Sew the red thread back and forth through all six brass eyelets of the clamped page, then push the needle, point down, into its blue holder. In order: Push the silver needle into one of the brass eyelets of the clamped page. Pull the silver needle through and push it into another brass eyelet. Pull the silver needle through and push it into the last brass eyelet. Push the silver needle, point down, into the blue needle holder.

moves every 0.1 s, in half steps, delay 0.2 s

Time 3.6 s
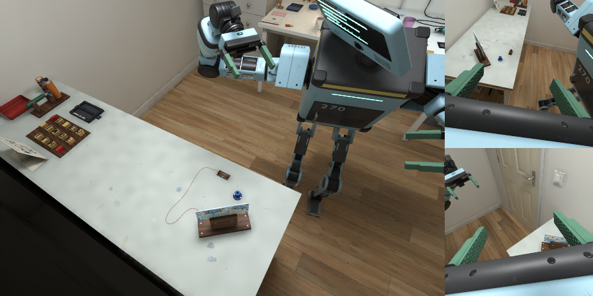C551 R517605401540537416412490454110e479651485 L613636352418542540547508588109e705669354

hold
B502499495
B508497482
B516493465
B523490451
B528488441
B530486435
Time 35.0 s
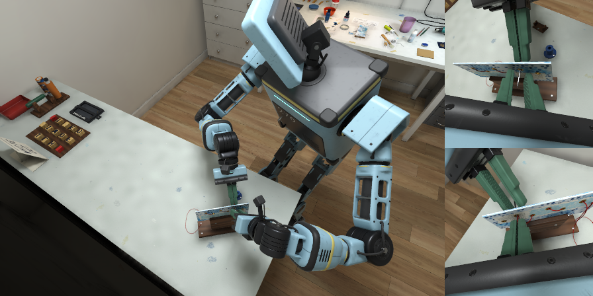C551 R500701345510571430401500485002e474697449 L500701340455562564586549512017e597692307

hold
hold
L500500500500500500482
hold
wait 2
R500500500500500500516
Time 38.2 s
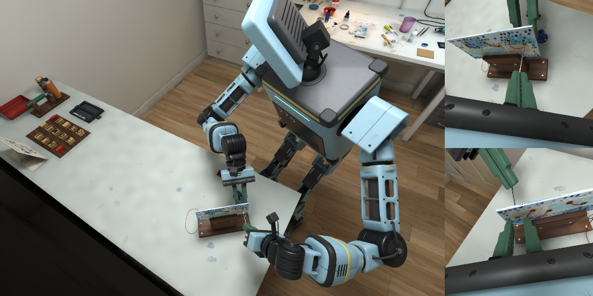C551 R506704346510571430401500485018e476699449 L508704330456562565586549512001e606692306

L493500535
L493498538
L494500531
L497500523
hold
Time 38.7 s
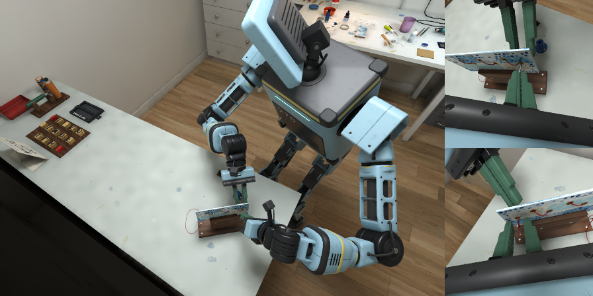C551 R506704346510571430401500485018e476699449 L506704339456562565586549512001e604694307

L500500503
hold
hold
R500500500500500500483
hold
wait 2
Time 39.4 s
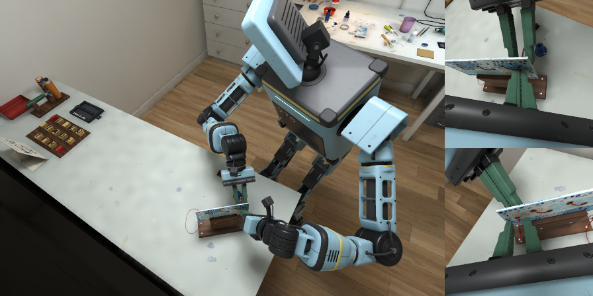C551 R506704346510571430401500485003e476699449 L506704341456562565586549512001e604694307

L500500500500500500517
hold
hold
hold
R499500510
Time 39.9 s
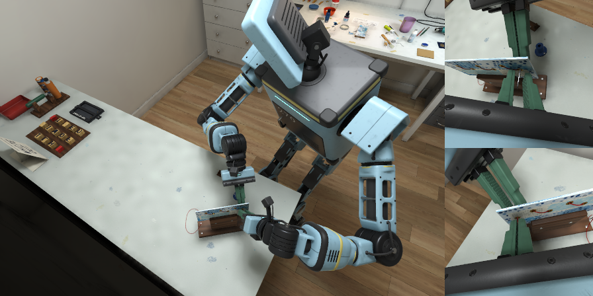C551 R506704346510571430401500485001e476699449 L506704341456562565586549512017e604694307

R494500531
R490496555499498501500
R486492576499496504500
R479482586497490508500 L500496492500500500515
R474468588493480516500 L500492475
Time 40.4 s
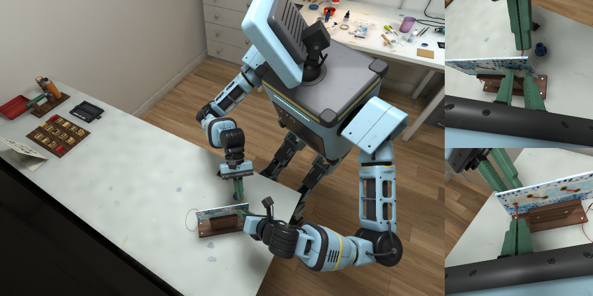C551 R504703357510570430401498484002e473701458 L506704340456562565586549512017e604694307

R470456583490474521500 L509478466
R467450578489472523500 L526458469
R466444573489472523500 L541442479
R466440568489472523500 L551434492
R463436565489472523500 L554434503
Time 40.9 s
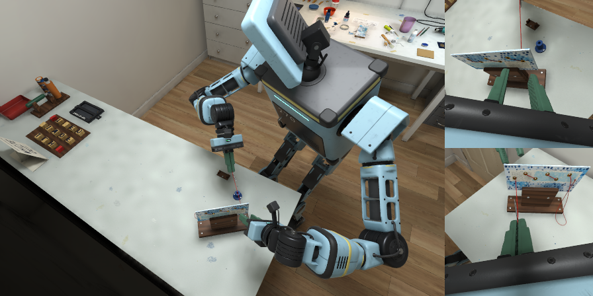C551 R496691379514566426410478463002e464693482 L511696333455562565586549512032e608689304

R462434561489472523500 L551438509
R460432557489472523500 L542448509
R459432555490472521500 L533462507
R459430555489472523500 L521476504
R460428557489472523500
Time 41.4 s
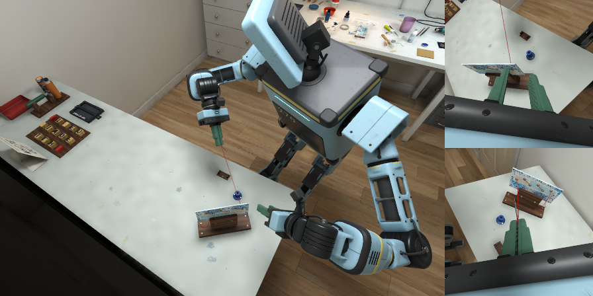C551 R486673396520561424429455445002e461680501 L524680334455562565586549512032e617682301

R460430557489472523500
R460430557489472523500
R462432558489472523500
R460432559489472523500
R460432559489472523500
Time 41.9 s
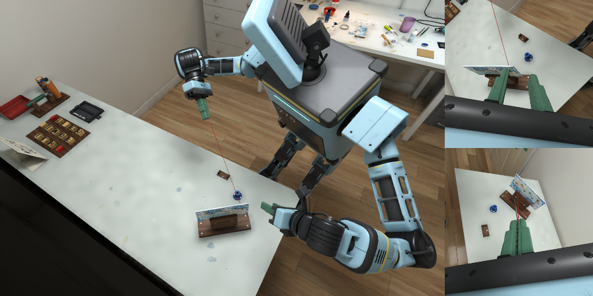C551 R475653411527558423457436436002e462671512 L525679334456562565586549512032e618681301

R460434562489472523500
R465438558490474521500
R467444552490478518500
R473456541493482513500
R482468530496488510500
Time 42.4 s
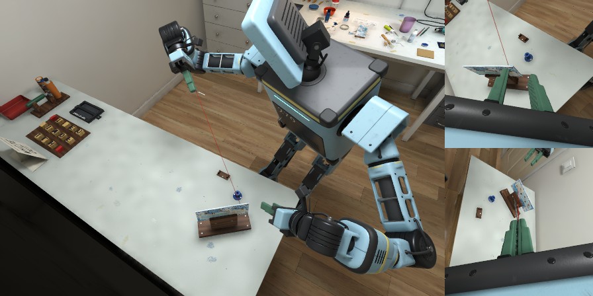C551 R465636427534557425487424437002e461665514 L525679334456562565586549512032e617681301

R489480520
L500498500499500501500
R499500501500500500500
L500500500
hold
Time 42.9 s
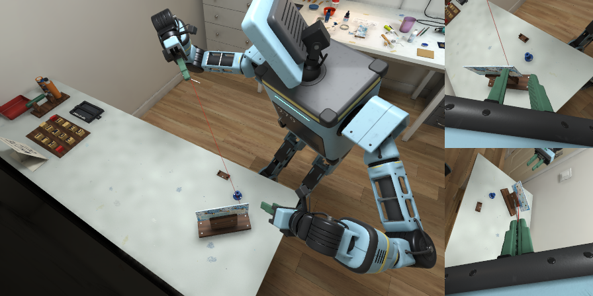C551 R462631431535557426494422438002e460663513 L525679334455562565586550512032e618681301

hold
R510512487500496506500
R518524473499492513500
R527536462497488520500
R533542456496484527500
R534546452496482530500
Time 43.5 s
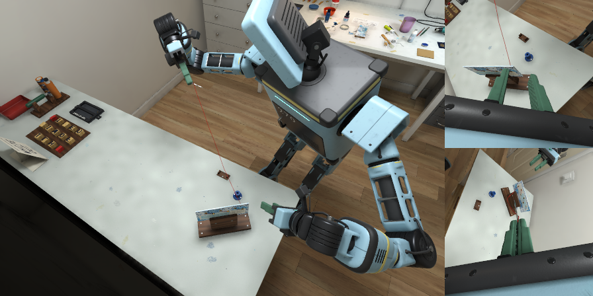C551 R466636426534559427505421438002e460666510 L525679334455562565586550512032e618681301

R534548452497482531500
R534548452497482531500
R534546452494482531500
R534548452494482531500
R533548453497482531500
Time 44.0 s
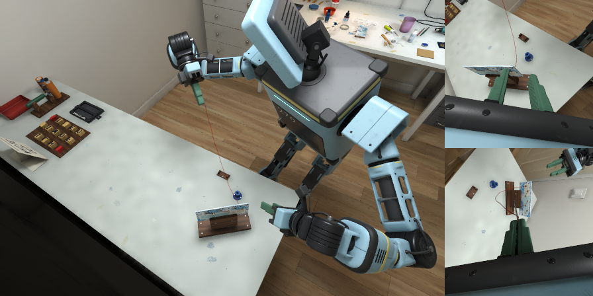C551 R475649413528566430538426445002e458671501 L525679334455562565586550512032e618681301

R533548453497482531500
R531550452494482531500
R533550453494482531500
R533550453497482531500
R531550455497482531500
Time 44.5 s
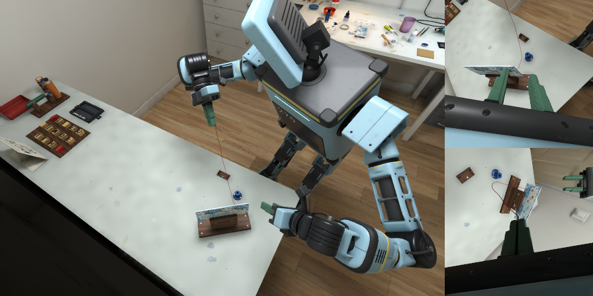C551 R484663400519570432568440457002e458677491 L525679334455562565586550512032e618681301

R530552453494482531500
R531552455494482531500
R531554455497482531500
R530554456497482531500
R528554458496482530500
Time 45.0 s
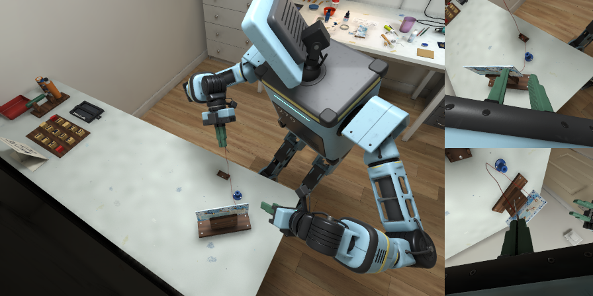C551 R493678387510573432589463473002e459683480 L525679335455562565586550512032e618681301

R527556459496482530500
R527558459494482531500
R526562460496482533500
R523566463496482530500
R518574470497488520500
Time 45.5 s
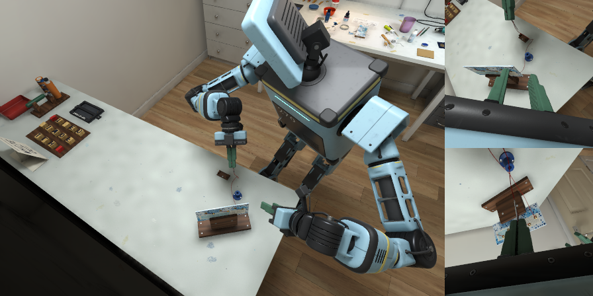C551 R501694375500572430599491491002e463689471 L525679334455562565586550512032e618681301

R516578479500494508500
R509566489500498503500
R504544496
R500522500
hold
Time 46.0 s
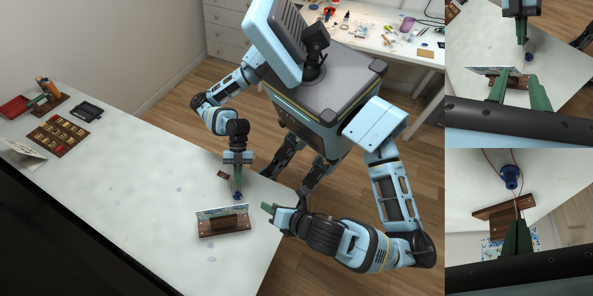C551 R504712370498571429600501497002e467697471 L525679334455562565586550512032e618681301

R500500500
hold
R500502500
R500508500e507510504
R499516501
R499518501
R500516500
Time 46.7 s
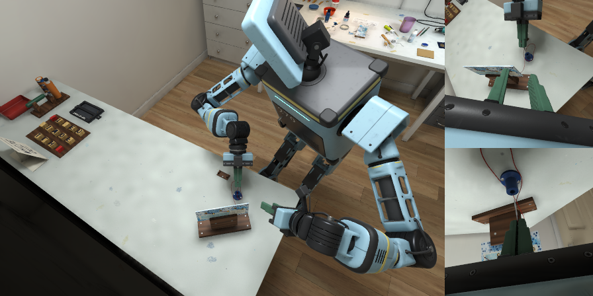C551 R504714370498571429600501497002e469699472 L525679334455562565586550512032e618681301

R500518500
R500520500
R500518500
R500516500
R500514500
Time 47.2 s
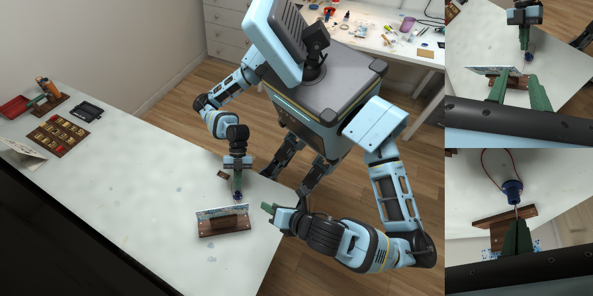C551 R504719370498571429600501497002e470701474 L525679334455562565586550512032e618681301

R500512500
hold
hold
R501506499500500500532
hold
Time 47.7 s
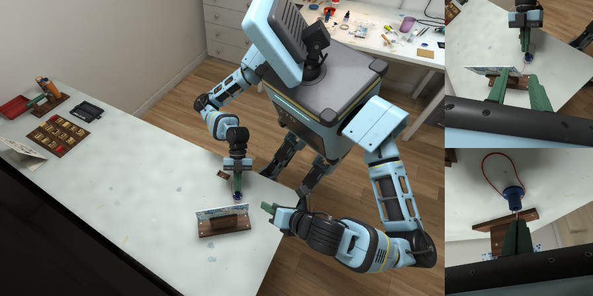C551 R504721370497570429600501497002e470702475 L525679335455562565586550512032e618681301

hold
hold
hold
hold
R499496504
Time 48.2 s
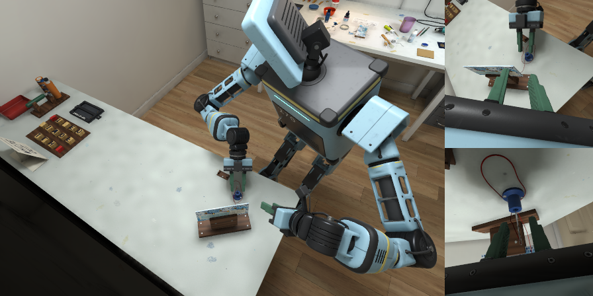C551 R504722370498570429600501497034e471702475 L525679334455562565586550512032e618681301

R500488517
R500474528
R500454531
R497436525
R492424508
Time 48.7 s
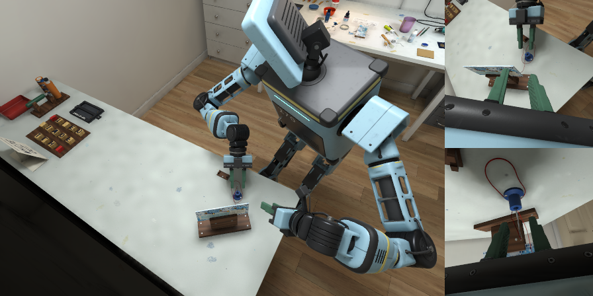C551 R504717374497570429600501497034e468699478 L525679334455562565586550512032e618681301

R490418493
R492420486
R492430486
R493444487e490472467
R494462489e496482476
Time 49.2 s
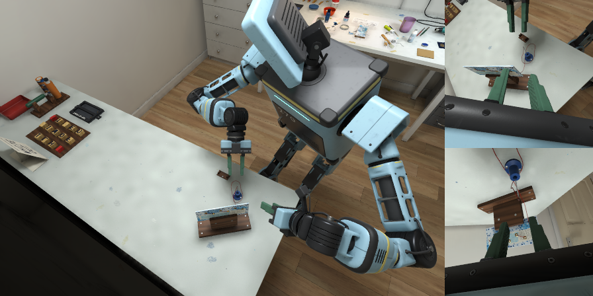C551 R502696375497570429600501497034e462688470 L525679334455562565586550512032e618681301

R497480494e499490487
hold
hold
hold
hold
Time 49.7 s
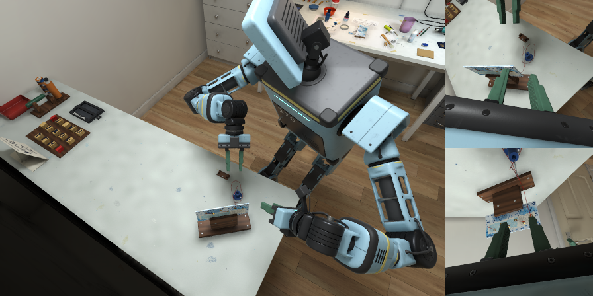C551 R501689373497570429600501497034e462686467 L525679334455562565586550512032e618681301

hold
hold
hold
hold
hold
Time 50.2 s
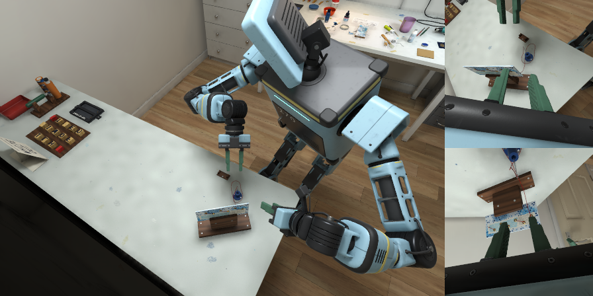C551 R501689373497570429600501497034e462686467 L525679334455562565586550512032e618681301

hold
hold
hold
hold
hold
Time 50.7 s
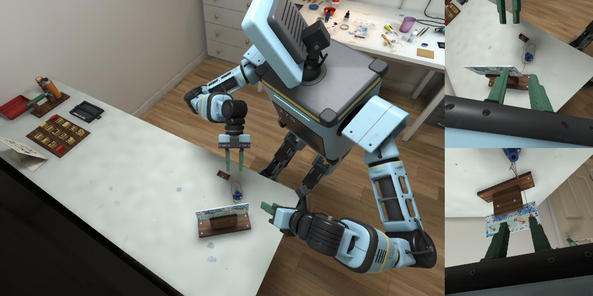C551 R501689373497570429600501497034e462686467 L525679334455562565586550512032e618681301

done
